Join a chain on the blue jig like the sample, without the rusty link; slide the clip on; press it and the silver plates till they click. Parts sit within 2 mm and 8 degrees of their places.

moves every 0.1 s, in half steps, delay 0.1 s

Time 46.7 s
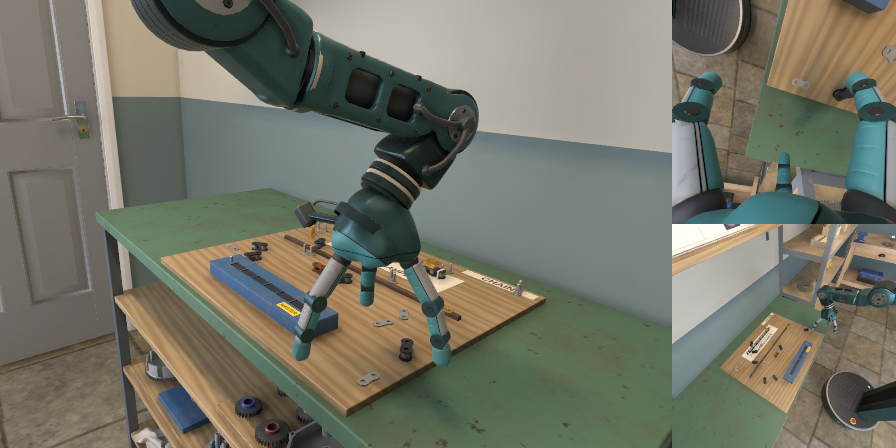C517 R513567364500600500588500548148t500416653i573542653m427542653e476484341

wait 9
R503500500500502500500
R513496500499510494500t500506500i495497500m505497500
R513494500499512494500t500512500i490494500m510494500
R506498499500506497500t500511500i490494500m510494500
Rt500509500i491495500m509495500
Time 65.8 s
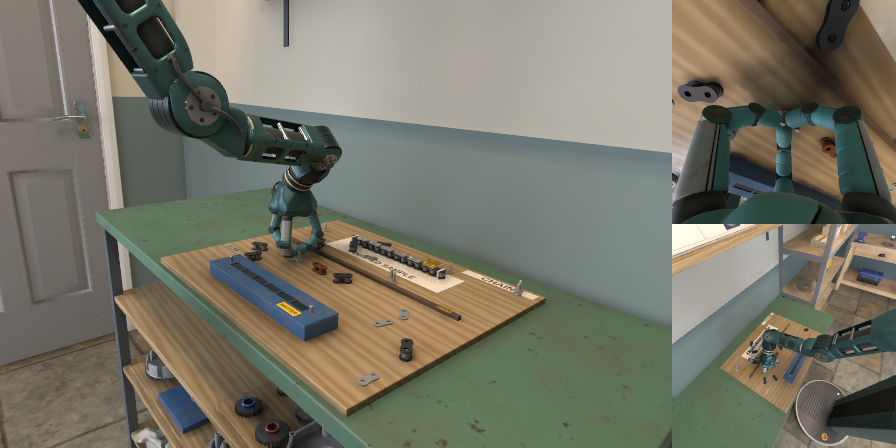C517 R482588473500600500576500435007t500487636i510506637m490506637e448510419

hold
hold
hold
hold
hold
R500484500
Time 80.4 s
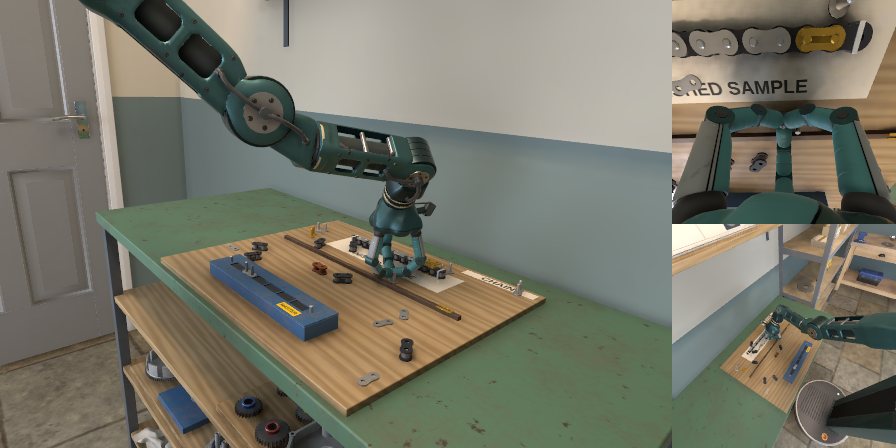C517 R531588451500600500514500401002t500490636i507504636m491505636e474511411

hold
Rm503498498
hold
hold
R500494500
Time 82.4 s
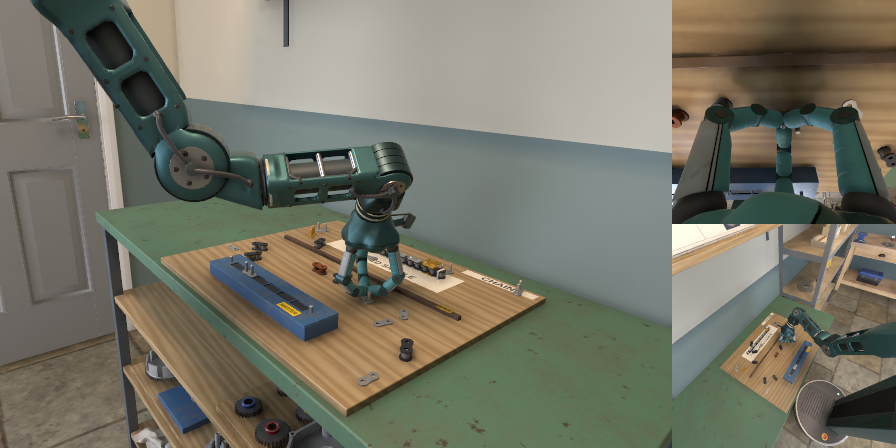C517 R517588429500600500515500401004t500489636i508505637m490506636e456527398

Rt500497500i502501500m498501500
Rt500495500i505503500m496503500
Rt500495500i506504500m496503500
Rt500496500
hold
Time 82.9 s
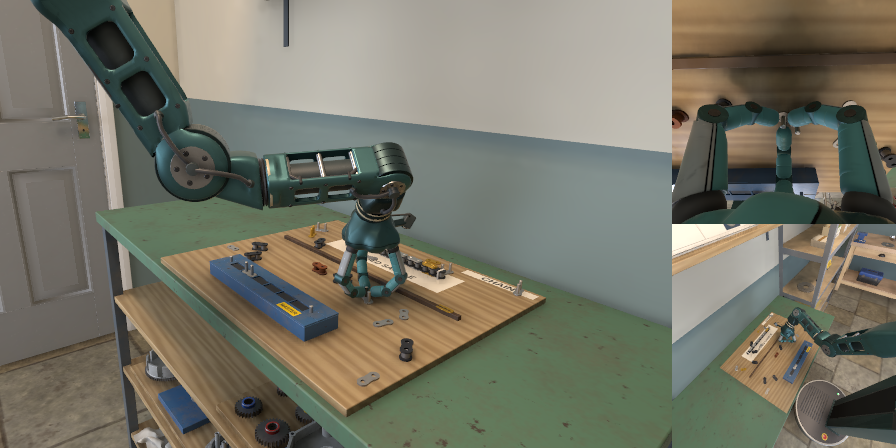C517 R517589430500600500515500401015t500484636i513508636m486508636e456527398

hold
hold
hold
R500484500
R500468500500502500500t500497501i502501500m497501501
R500454497500512500500t500495501i504502500m496503501
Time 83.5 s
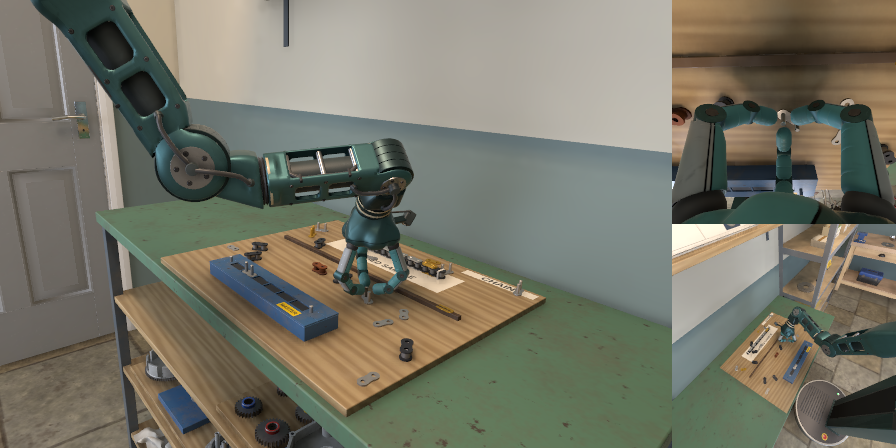C517 R517585430500600500514500401019t500482636i515509637m485509636e456527398

R501448496500522500500t500496500m496502500
R502462494500540500500
R503484492500554500500
R505508491500550500500
R505524494500540500500
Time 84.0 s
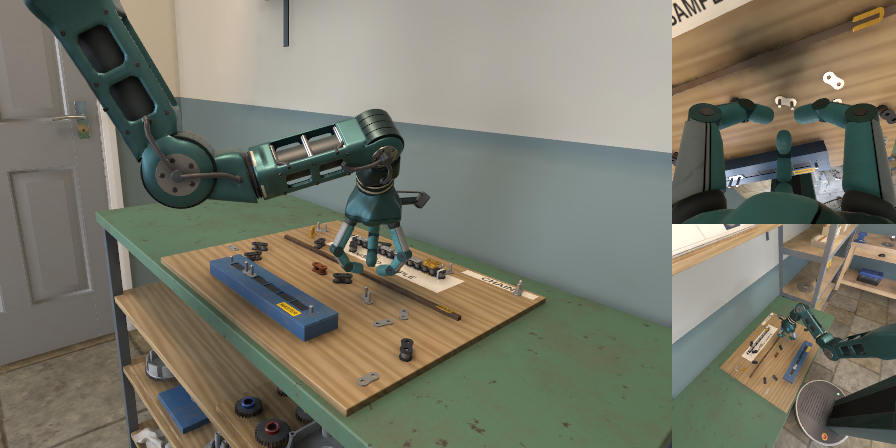C517 R518577428500600500481500402027t500478636i519511637m481511636e452529397

R502528497500524500500
R500526500500510500500
R500514500
hold
hold
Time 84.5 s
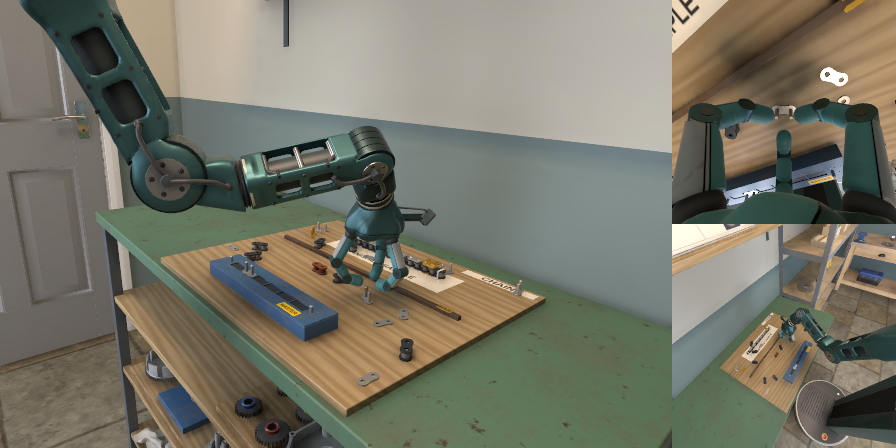C517 R519583427500600500466500406027t500478636i519511637m481511636e449531396

R500514500
R500528500
R500530500
R499526502
R499520502
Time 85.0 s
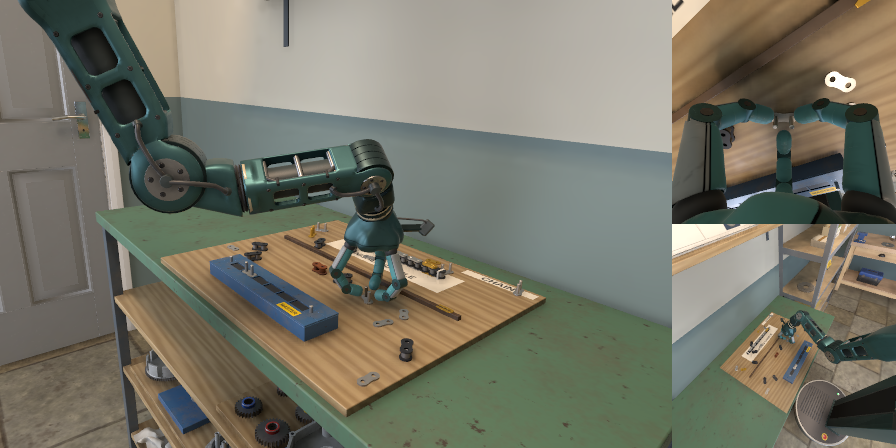C517 R519589427500600500466500406027t500478636i519511637m481511636e448531396

R500514500
hold
hold
Rt500503500i498499500m502499500
Rt500506500i496498500m504498500
hold
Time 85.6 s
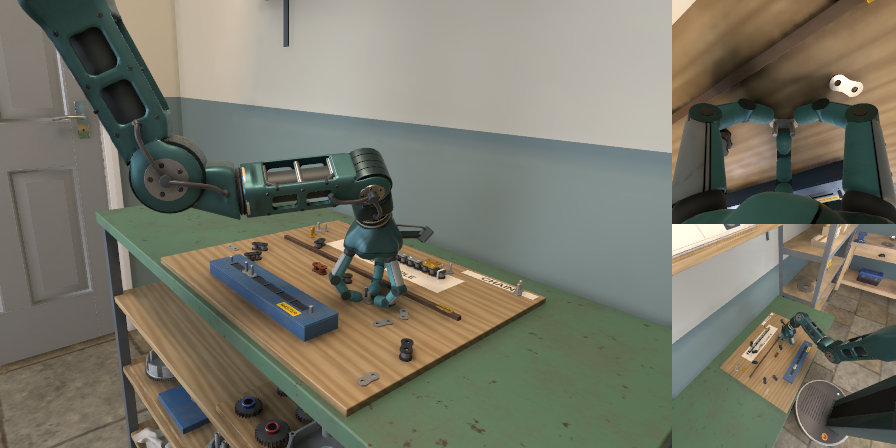C517 R519591427500600500466500406025t500480636i518510636m482511636e448531396

Rt500504500i496498500m504498500
Rt500498500i496498500m500500501
Rt500500499i498499499m502499499
Rt500502498i496498497m504497497
hold
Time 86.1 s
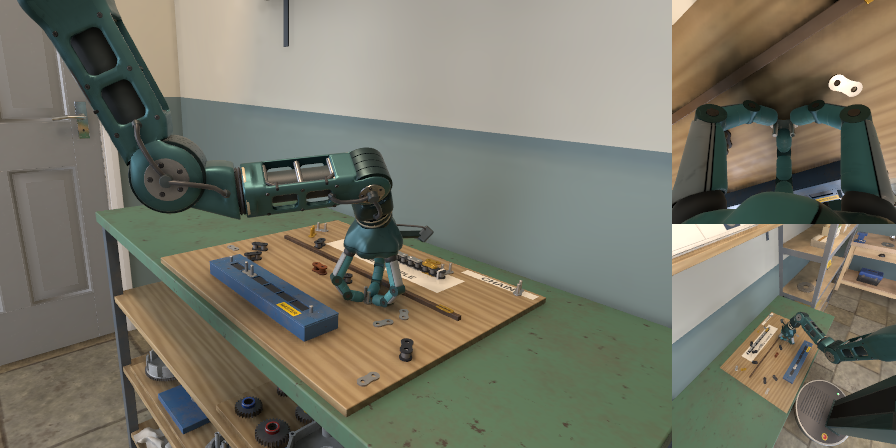C517 R519590427500600500466500406019t500482636i515509637m484509637e448531396

hold
hold
R500492500
R497478500
R494452501498498499500
R481432498500494500500
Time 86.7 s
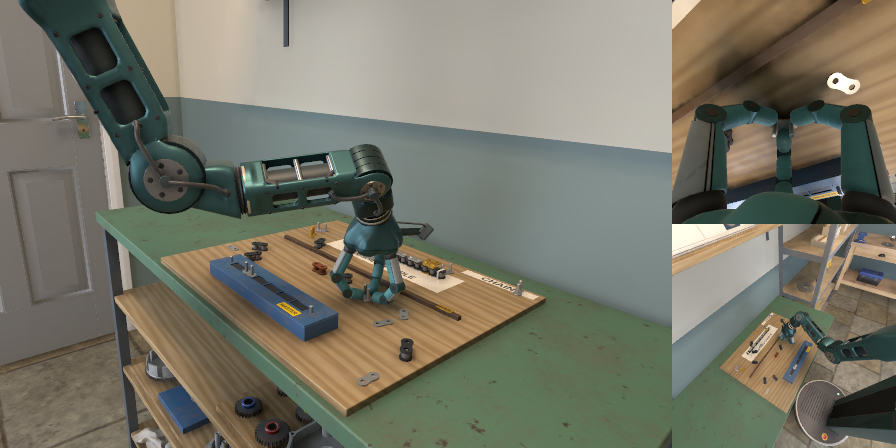C517 R518588427500600500466500406019t500483636i515508636m484509636e448531396

R442444493500482500500
R403468489500468500500
R381486487499460502500
R379496487499458502500
R392500490499460502500
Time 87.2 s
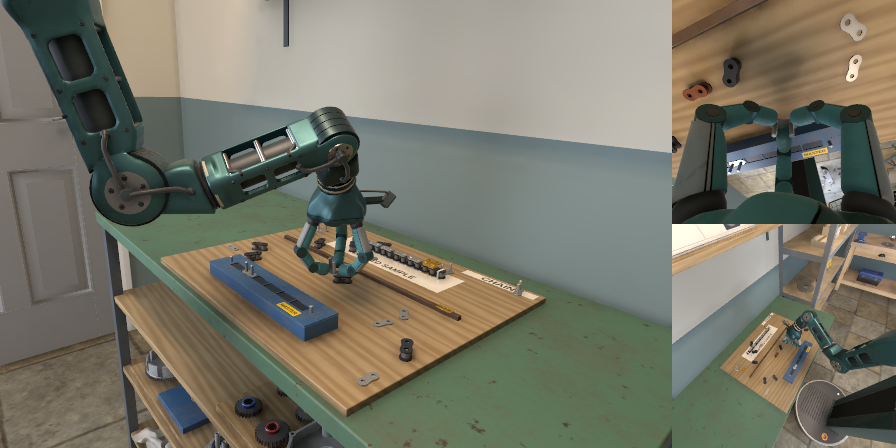C517 R500577425501600500487500401019t500483636i515508636m484509636e435535393

R413502491500466503500
R444504495500476503500
R467506497500486503500
R486504499
R496502499
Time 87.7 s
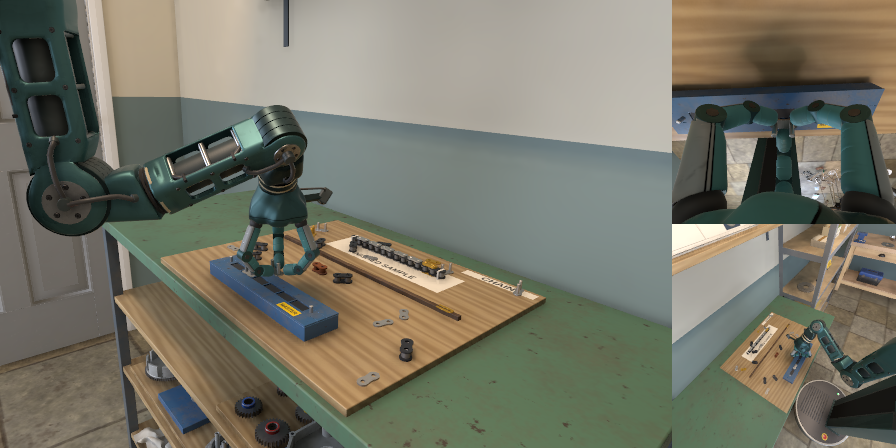C517 R479577423501600500514500401019t500483636i515508636m484509636e420537390

hold
hold
R500510500500498500500
R500520500500496500500
R499524502
R500522500i497499499
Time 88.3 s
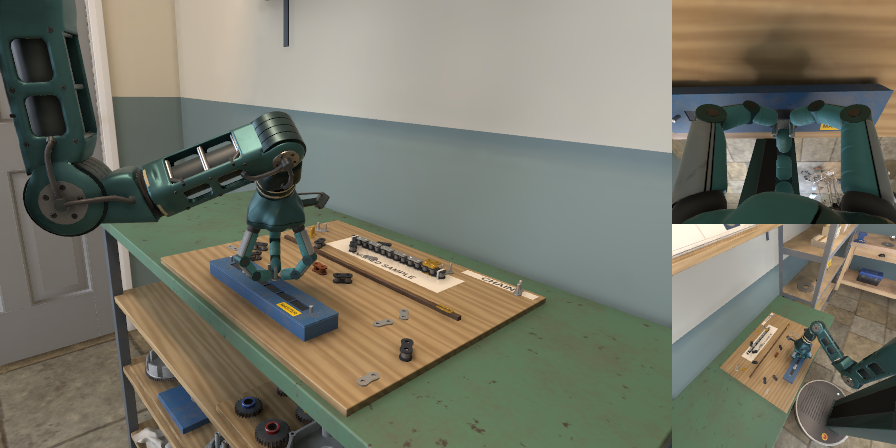C517 R479579423500600500516500401019t500483636i515508636m484510636e419537390

R500518500
R500514500
hold
Rt500502499i498499499m504498498
Rt500501500i499500500m501499500
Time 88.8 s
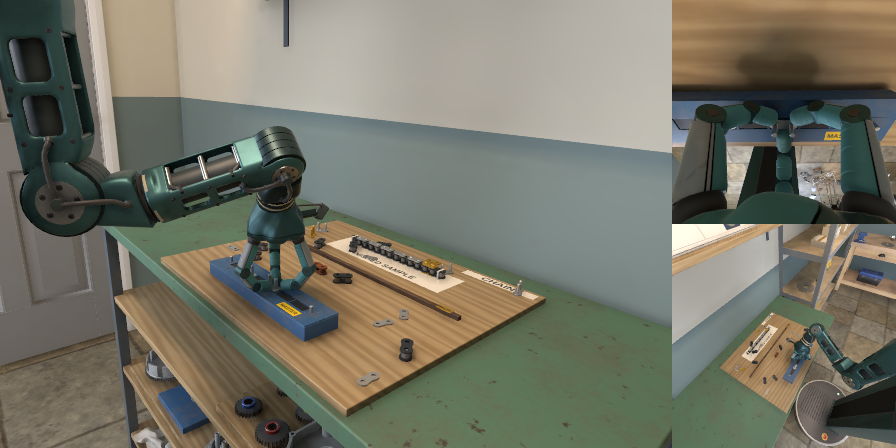C517 R479584423500600500516500401019t500483636i515508636m484510636e419537390

Rt500499500i501500500m499500500
Rt500498500i501501500m499501500
Rt500497500i502501500m498501500
Ri502501500
Ri502501500
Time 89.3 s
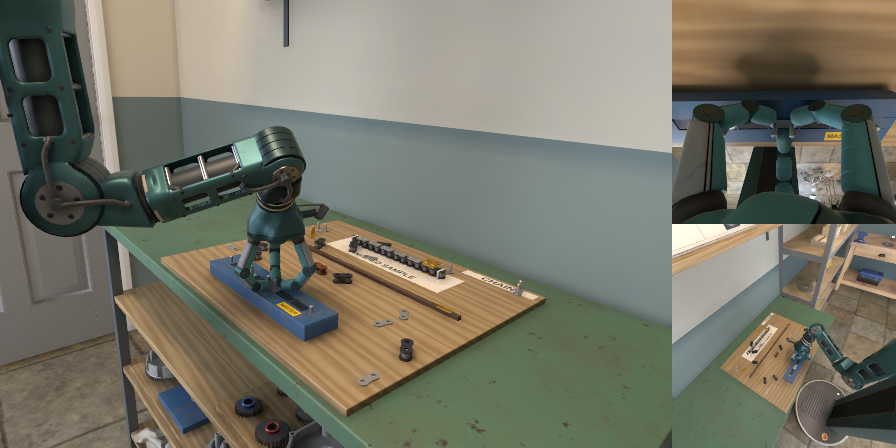C517 R479584423500600500516500401022t500480636i516509636m483510636e419537390

Rm498501501
hold
Rm498501501
hold
Rm498501501
R500498497498498499500
R498498496m498501501
R499498492500498500500i501500500m500500501
R500498490m501499499
R497500498m502499499
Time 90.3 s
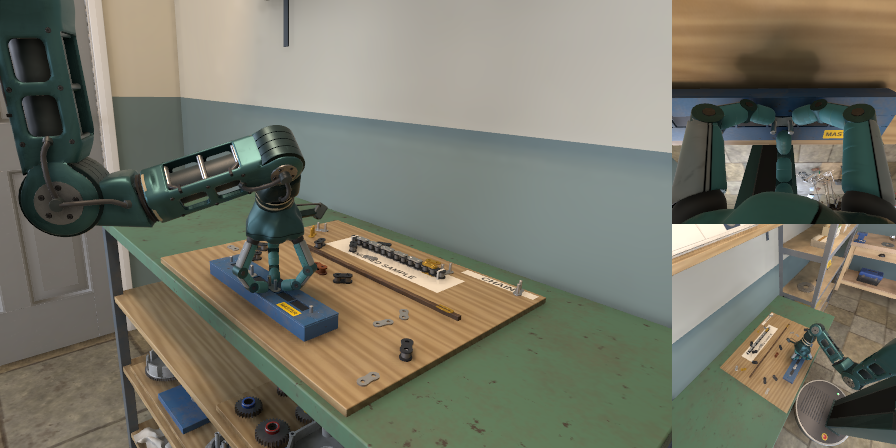C517 R479583422500600500517500402025t500480636i517510636m480511637e418537389

R491500505
R490500510
R493500512t500499500
R501500506
R508500499
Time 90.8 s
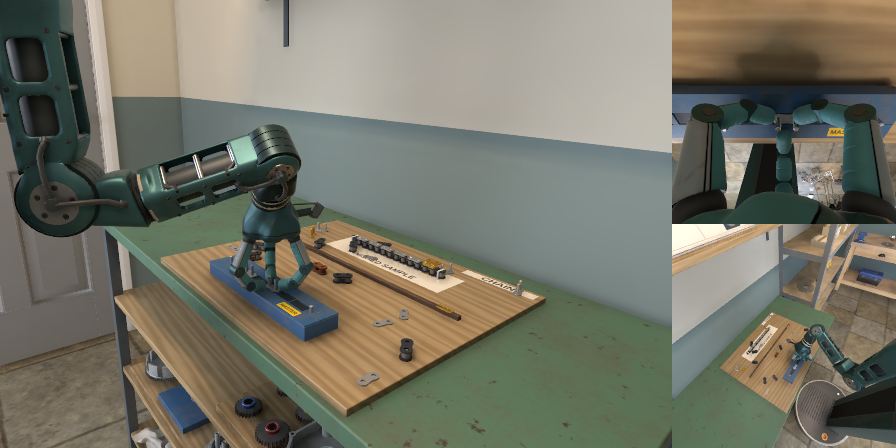C517 R477583423500600500518500402025t500479636i518510636m482511636e417537389

R510500497
R504500498
hold
hold
R500476500
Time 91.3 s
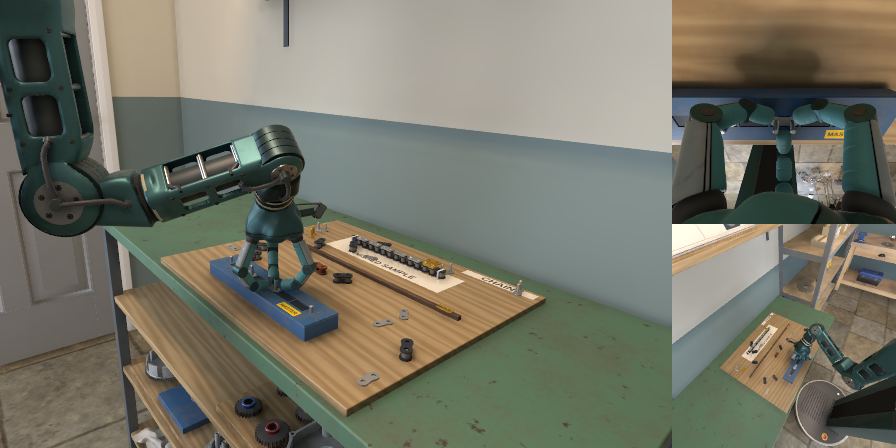C517 R478583423500600500517500402025t500479636i518510636m482510636e418537389

R504454501500502500500
R524452511500510500500t500501500
R547458521500520500500
R576458533500530500500
R594454542500536500500
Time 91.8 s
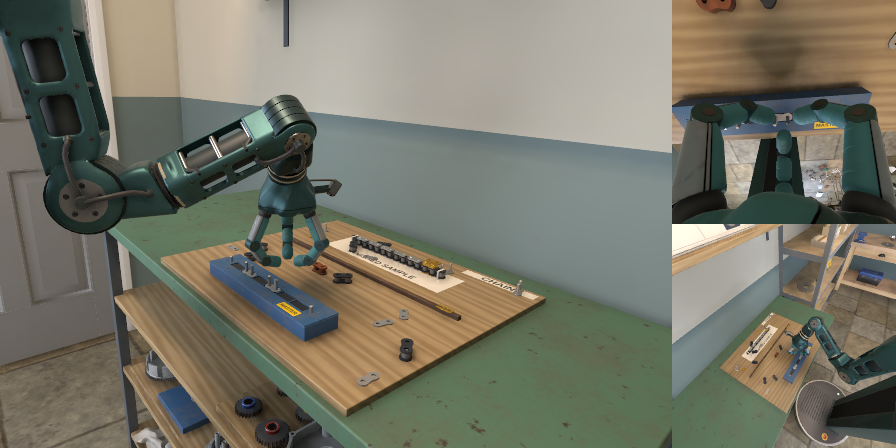C517 R485572426500600500507500400024t500480636i518510636m482510636e425537391

R601452545500540500500
R601452545500540500500
R600452544501540498500
R600452544501540498500
R601452542501538498500
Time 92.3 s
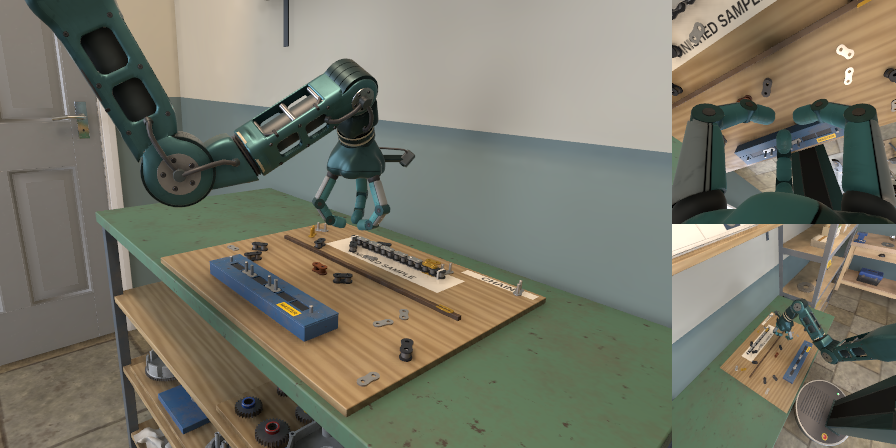C517 R513559438499600500469500405024t500480636i518510636m482510636e449530401

R603452544500538497500
R601452545500540497500
R601452545501540498500
R600454544501538498500
R597454541500536497500
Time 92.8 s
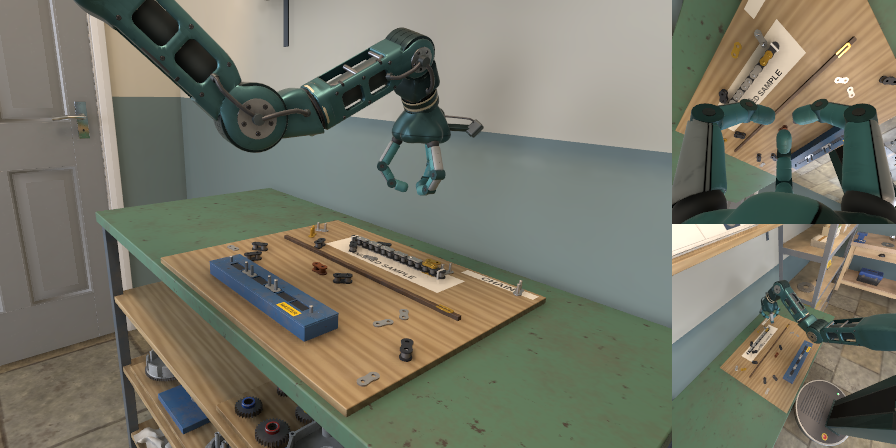C517 R541546451499600500436499423024t500480636i518510636m482510636e471513412

R584460535500532497500
R568468530500526497500
R545480520500518497500
R529488512500510497500
R515496504
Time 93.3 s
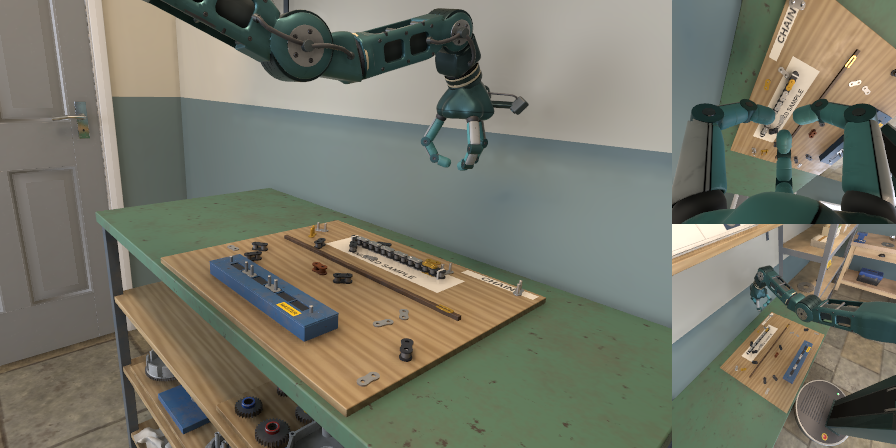C517 R560537460499600500419499441024t500480636i518510636m482510636e487488422

R504498501
hold
hold
hold
R500506500e498510499
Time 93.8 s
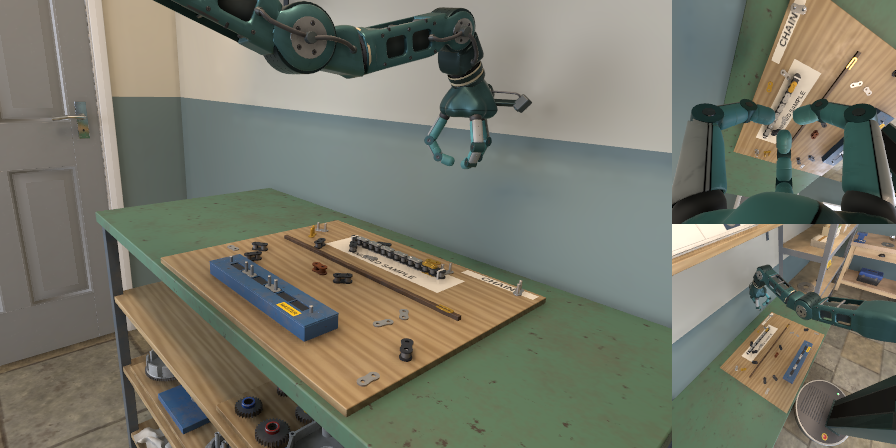C517 R561537460500600500419500441024t500480636i518510636m482510636e487487422

R500518500e498520499
R500528500e498532499
R500538500e498540499
R500548500e498546499
R500556500e498548499
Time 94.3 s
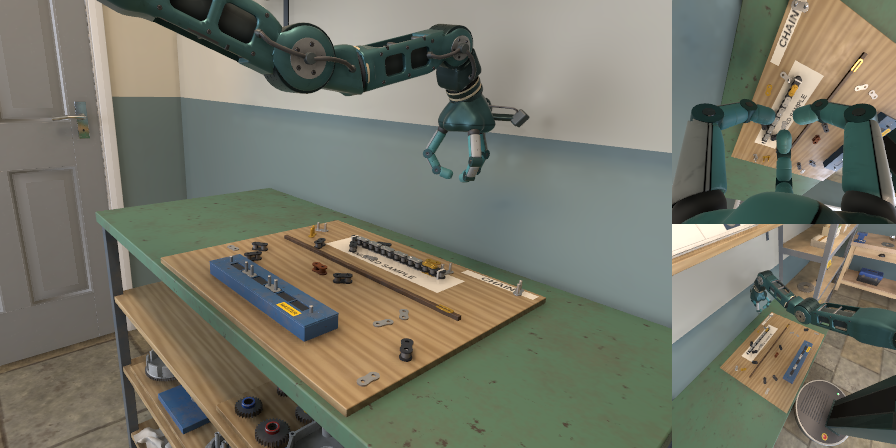C517 R560544460500600500419500441024t500480636i518510636m482510636e487494422

R500554500e498548499
R500548500e498546499
R500542500e500544500
R500544500e498544499
R500544500e498544499
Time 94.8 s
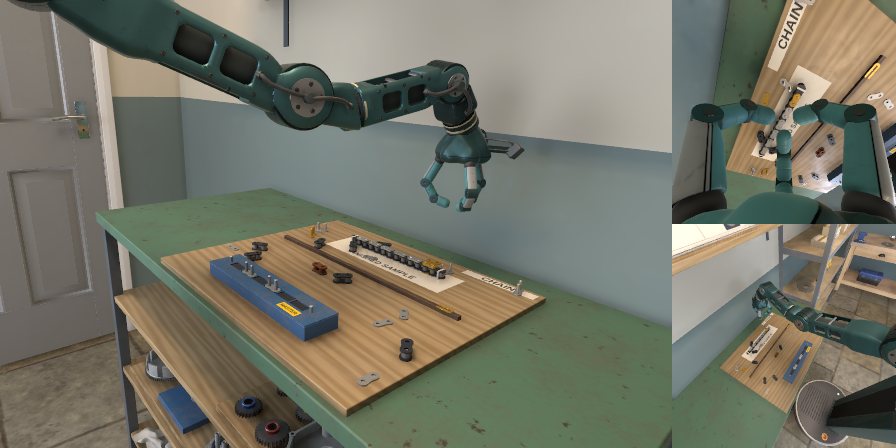C517 R560558460500600500419500441024t500480636i518510636m482510636e487506422

R500544500e498544499
R500542500e500544500
R500542500e500544500
R500544500e498546499
R500546500e498546499
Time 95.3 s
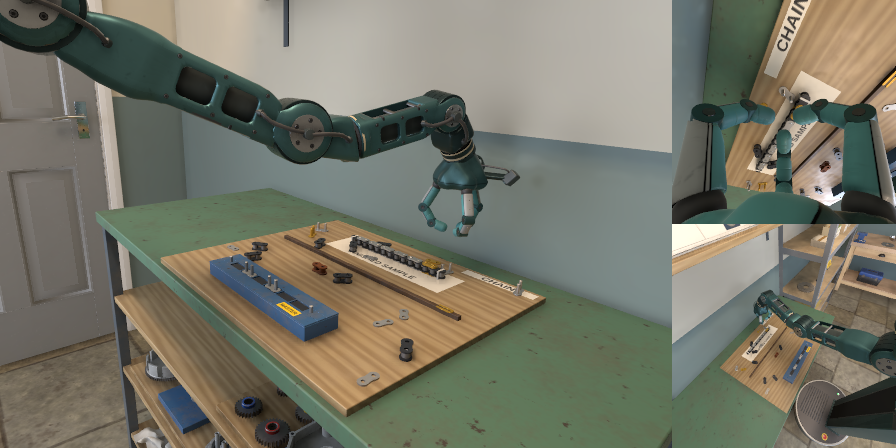C517 R560572460500600500419500441024t500480636i518510636m482510636e487521422

R500544500e498546499
R500540500e500544500
R500534500e500542500
R500522500e500532500
R500510500
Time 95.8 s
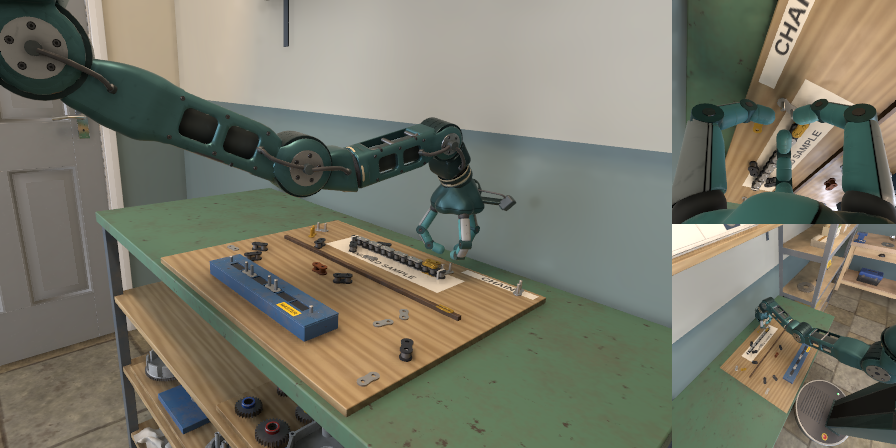C517 R560581460500600500419500441024t500480636i518510636m482510636e487531422

hold
hold
hold
hold
R503504500t500503500i497498500m503498500
R503506500t500504500m504498500
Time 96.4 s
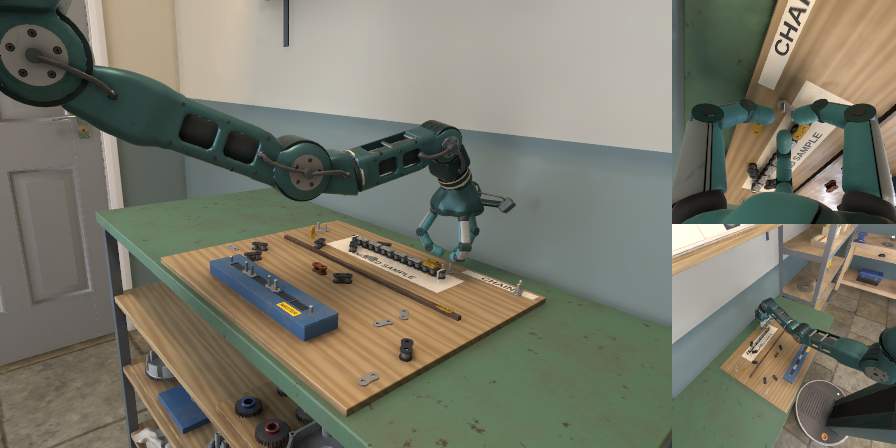C517 R560582460500600500419500441024t500480636i518510636m482510636e487532422

Rt500504500i496498500m504498500
R500502500t500501500i498499499m502499499
R500506500t500502499i496498498m504498498
R500512500t500499500i499500500m501500500
R500518500t500501499i498499499m503498499
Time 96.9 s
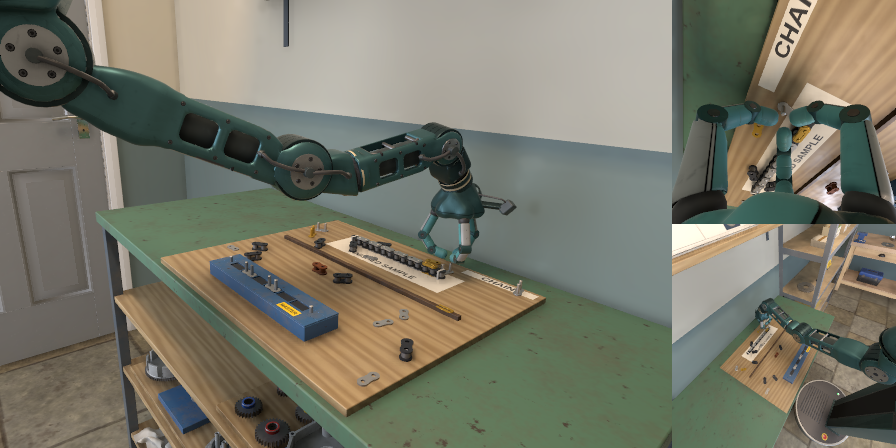C517 R561583460500600500419500441015t500484636i514508635m486508635e487532422

R500522500t500500501i500500501m500500501
R500518500t500502499i498499499m502499499
R500512500t500500501i501501501m499501501
R500508500i501501501
hold
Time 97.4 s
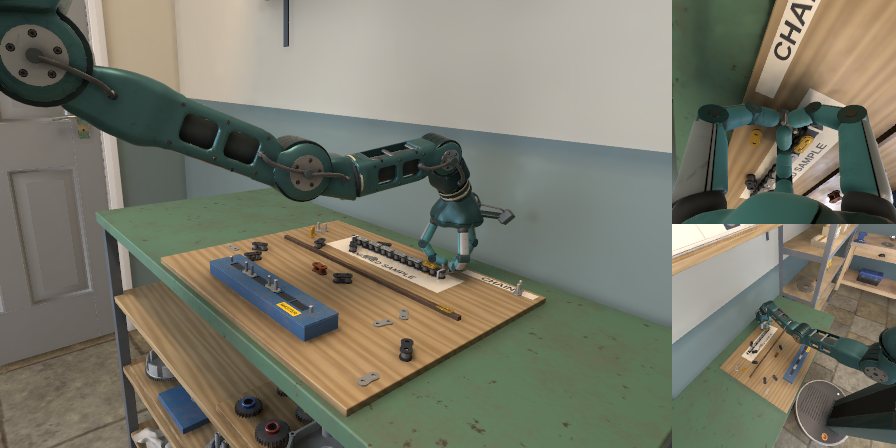C517 R561588460500600500419500441012t500485635i512507635m488507635e487533422

R500500500
Rt500503500i498499500m502499500
Rt500505500i496498500m504498500
hold
Rt500505500i496498500m504498500
Rt500504500i496498500m504498500
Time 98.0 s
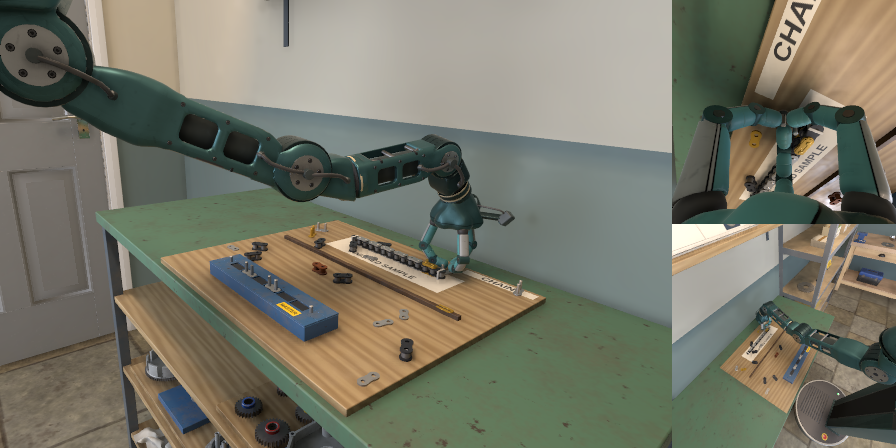C517 R561588460500600500419500441006t500489636i510506636m490506636e487533422

Rt500504500i496498500m504498500
Rt500500499i499499499m501499499
Rt500502497i496498496m504498496
hold
hold
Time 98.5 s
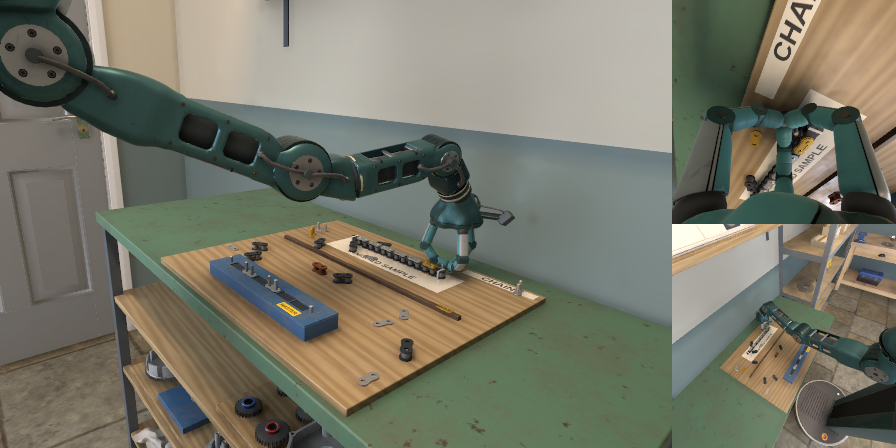C517 R561588460500600500419500441002t500491636i508505636m492505636e487533422

Ri497498498
Rm503498498
hold
R500498500
R500494500
R500486500500498500500
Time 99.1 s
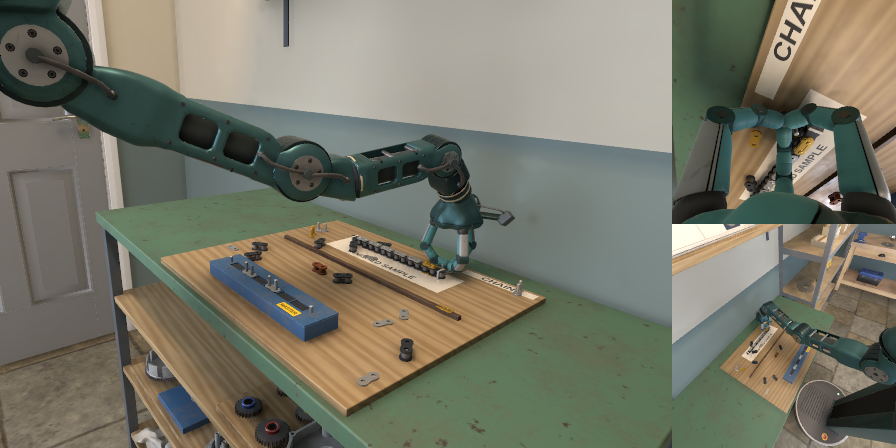C517 R561588460500600500419500441002t500491636i508505636m492505636e487533422

R498470493500496500500
R499458479500490500500
R496470436500468500500
R492490398500448500500
R492508396502448501500
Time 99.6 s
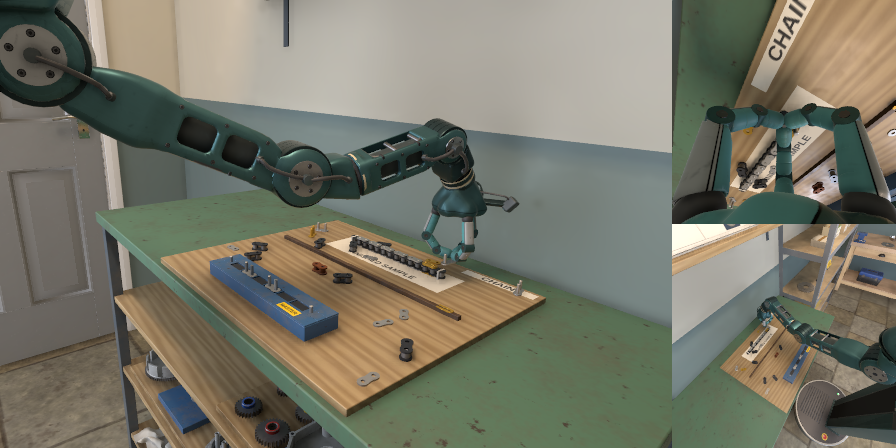C517 R560581454500600499427500432002t500491636i508505636m492505636e487536417

R493520417502458501500
R497534455499476502500
R498538486499492502500
R500524500
Rt500502499i498498498m502498498
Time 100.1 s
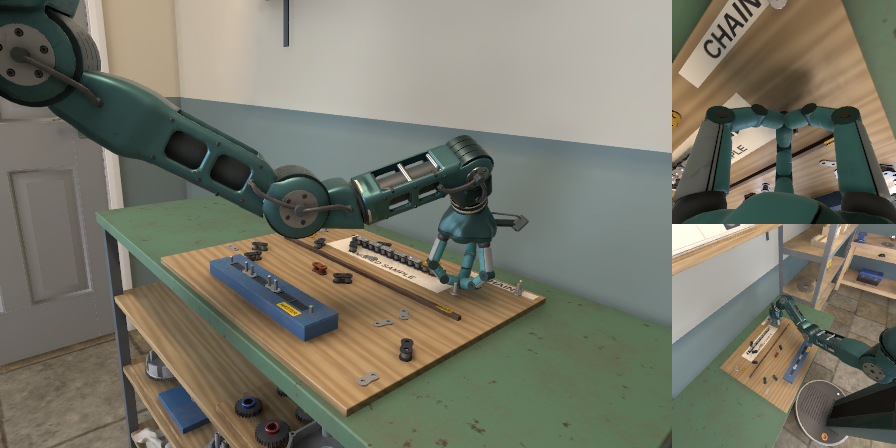C517 R559588436500600500451500413002t500491636i508505636m492505636e487542406

R500500500t500501500i499499500m501499500
Rt500499500i501500500m499500500
Rt500498500i501501500m499501500
Rt500498499i502501499m498501499
Rt500497500i502501500m498501500
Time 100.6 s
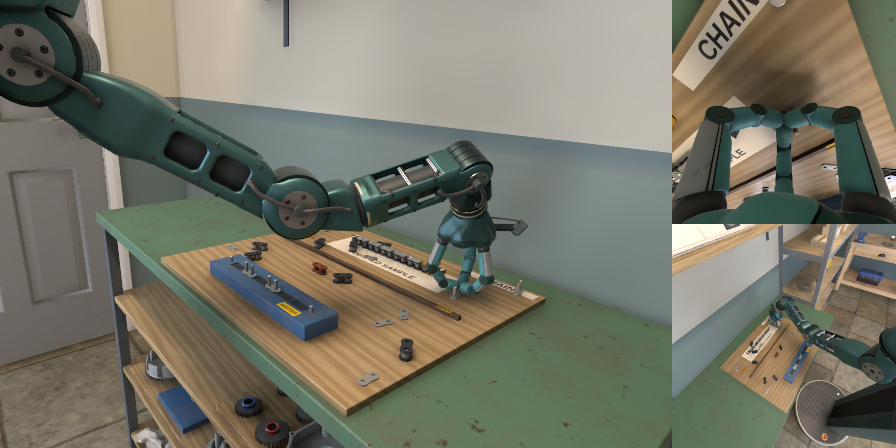C517 R559588436500600500451500413005t500490636i509505636m491505636e487542406

Rt500494500i505503500m495503500
hold
Ri504502500m496502500
hold
Rt500499501
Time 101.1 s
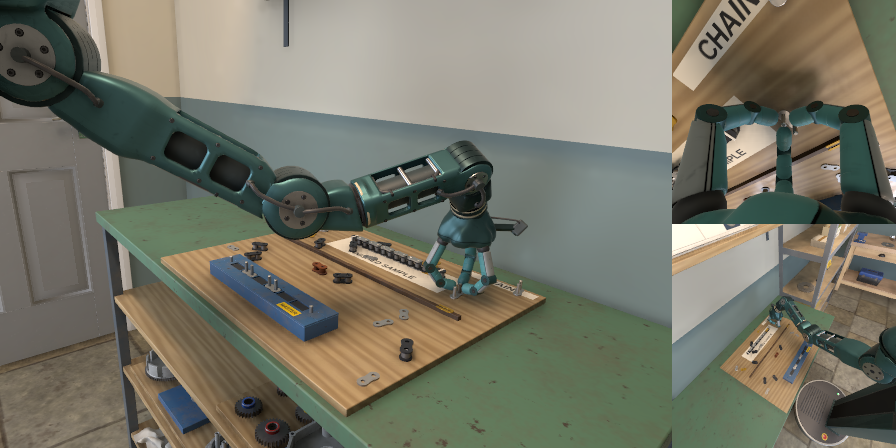C517 R559588436500600500451500413017t500483636i514508636m486508636e487542406

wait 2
R500496500
R500486500e500486500
R500472500e500470500
R500460500e500460500
R498450499e500458500
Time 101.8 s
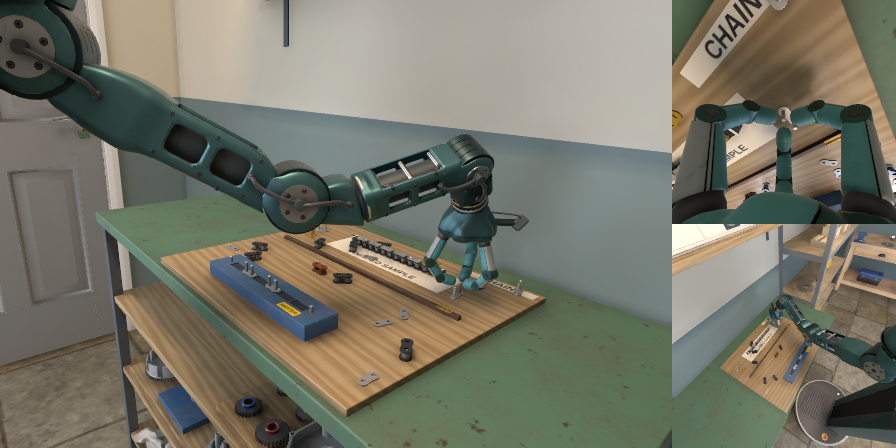C517 R560585436500600500451500413018t500482637i515509636m485509636e487539406

R500448500e500456500
R500454500e502456501
R500460500e500458500
R500458500e500458500
R500460500e500460500
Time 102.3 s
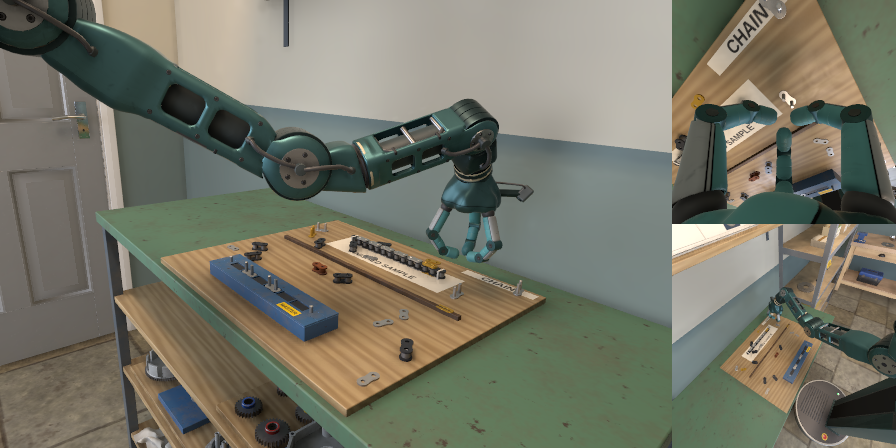C517 R559572436500600500451500413018t500482637i515509636m485509636e488527406

R500460500e500460500
R500462500e500460500
R500460500e500460500
R500466500e498462499
R500480500e497470500
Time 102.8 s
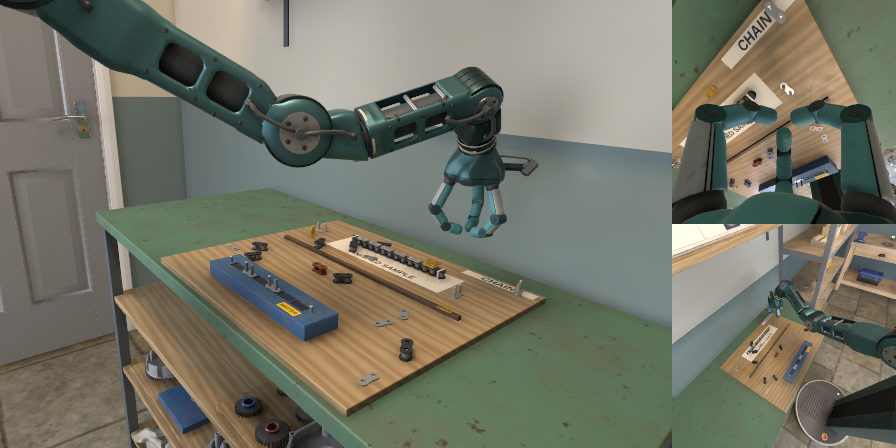C517 R559561436500600500451500413018t500482637i515509636m485509636e488516406

R499494502
hold
hold
hold
hold
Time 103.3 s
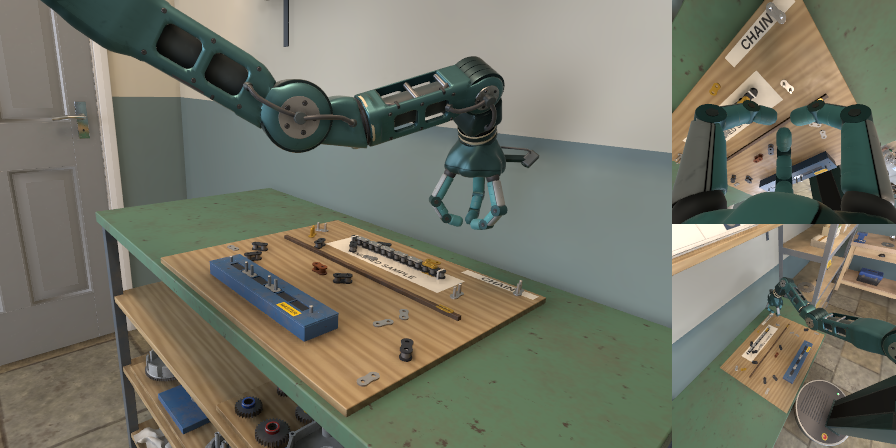C517 R559558436500600500451500413018t500482637i515509636m485509636e487512406

R498500496500520500500t500496500i504502501m496502501
R498502493500540500500
R496508492500556500500i504502500m496502500
R497516490500564500500
R496554492500556500500
